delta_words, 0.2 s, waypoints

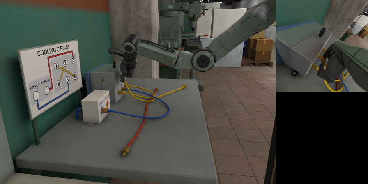R -94 321 1217, -22 98 0, 7 1 100, 4, tips 22 39 128, 24 70 131, 8 54 75, -14 53 66. Base. Camera 1277, -1 30 95, 100 3 0

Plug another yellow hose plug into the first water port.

R right 1 near 3 tipaway 0 close 4t501508497i502491495m500500500r500499501 B500500500
